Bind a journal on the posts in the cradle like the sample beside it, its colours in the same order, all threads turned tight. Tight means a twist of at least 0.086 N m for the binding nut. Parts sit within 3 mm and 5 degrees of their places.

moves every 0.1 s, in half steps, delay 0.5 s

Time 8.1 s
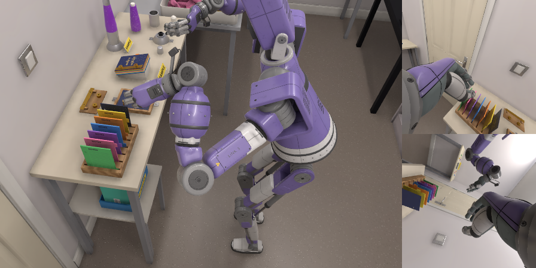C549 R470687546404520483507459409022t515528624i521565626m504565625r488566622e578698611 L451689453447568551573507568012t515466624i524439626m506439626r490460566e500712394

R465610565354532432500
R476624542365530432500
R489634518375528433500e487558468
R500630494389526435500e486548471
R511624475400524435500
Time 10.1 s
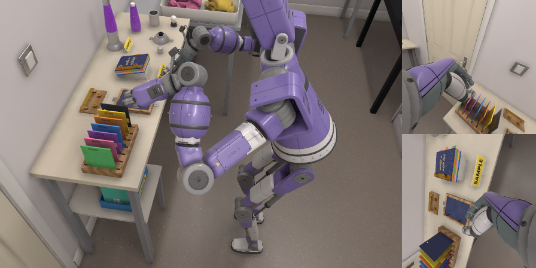C549 R465751553434526429482586548022t515528624i521565626m504565625r488566622e571741591 L451689453447568551573507568012t515466624i524439626m506439626r490460566e500712394

L499506509491510499500
L498512513484516497500
L498516518480522496500
L498520524473530496500
L500526530469538496500
L500528532465542495500
L500532532461548497500e501488491
L502536531459552497500e502486489
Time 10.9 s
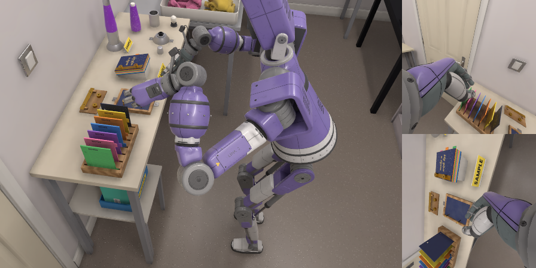C549 R465751553434526429482586548022t515528624i521565626m504565625r488566622e571741591 L451691455452573549578511561012t515466624i524439626m506439626r490460566e500711393

L504542530459558497500e504488488
L505542532460562499500e505488490
L506544530458566502500e505488490
L505544526461570505500e504488488
L503544522467570507500e506490487
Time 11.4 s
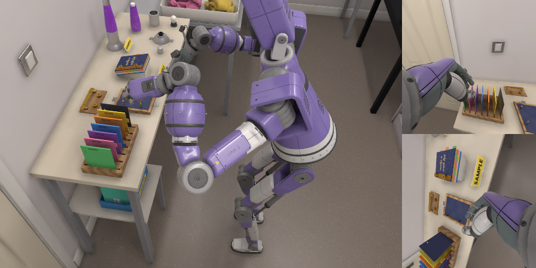C549 R465751553434526429482586548022t515528624i521565626m504565625r488566622e571741591 L452699463472588538595521523012t515466624i524439626m506439626r490460566e501709392

L501542521470570510500e506488487
L500536517473568514500e507484489
L496540514476568517500e507488489
L491534511483564518500e508488487
L486532509486560522500e506488487
